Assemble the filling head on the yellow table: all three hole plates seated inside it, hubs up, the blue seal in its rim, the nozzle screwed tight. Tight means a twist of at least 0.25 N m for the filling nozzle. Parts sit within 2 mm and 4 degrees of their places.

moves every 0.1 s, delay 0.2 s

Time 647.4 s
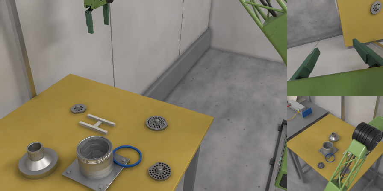C534 R452616549500600500452500412104e549520496

hold
B500500504
B500500515
B500500530
B500500543
B500500554
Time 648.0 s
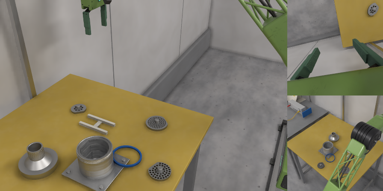C534 R448616543500600500455500411104e548520493

B500500563
B500500569
B500500571
B500500569
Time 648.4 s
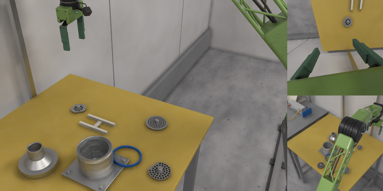C534 R434616509500600500469500405104e539520473

B500500565
B500500558
B500500548
B500500536
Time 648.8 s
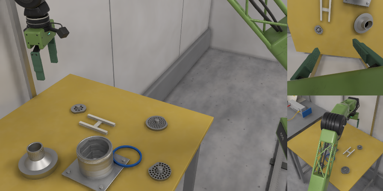C534 R422616451500600500492500400104e533520445

B500500522
B500500509
hold
hold
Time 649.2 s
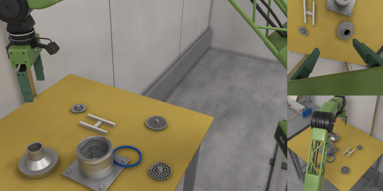C534 R421616427500600500501500400104e532520429

hold
hold
R501504506500495500460
R503508512500490500460
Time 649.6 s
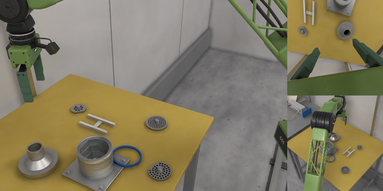C534 R421616428500600500501500400104e532520429

R505511517500487500460
R506513520500484500460
R505514522500482500460
R505515521500482500467
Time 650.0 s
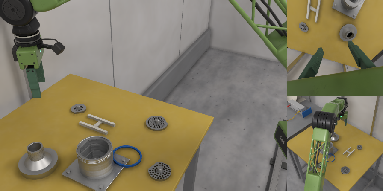C534 R422620433500600500518500402068e532519431

R506514520500483500500
R506513521500483500500
R505514522500482500500
R505514521500482500500
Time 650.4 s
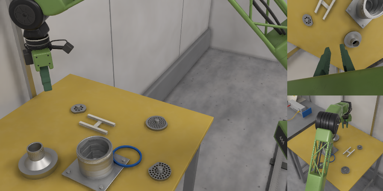C534 R425625441500600500541500409028e532519436

R506514521500483500500
R506514521500483500500
R505514522500483500500
R505514522500483500500
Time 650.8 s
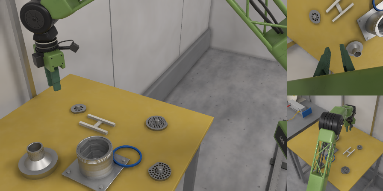C534 R427632452500600500567500425028e532520441

R506513520501482500500
R506514520501482500500
R505515521500483500500
R505516521500483500500
